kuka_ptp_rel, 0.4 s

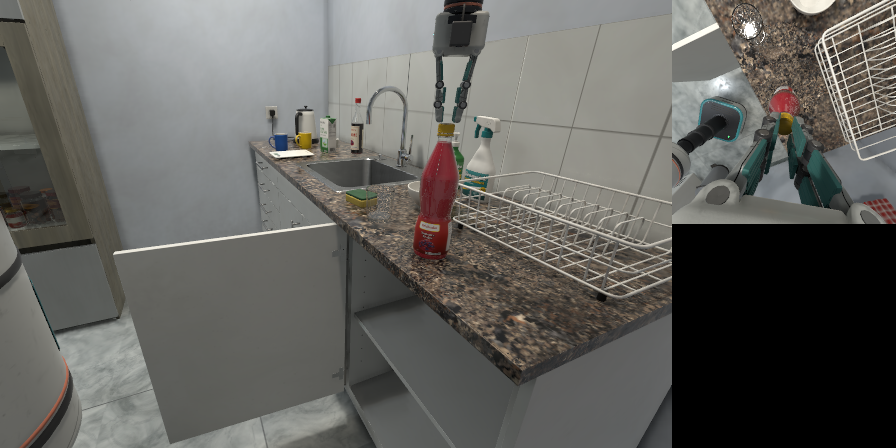R joints 42 52 102 0 90 132, 635 -537 1221, -1 0 -100, 12 -99 0, 19. Torso joints 296. Camera -54 -575 1259, 86 34 -39, 37 -93 0

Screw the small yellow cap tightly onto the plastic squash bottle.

PTP_REL {A1 -0.06, A2 0.59, A3 1.15, A4 0.00, A5 0.04, A6 0.06}
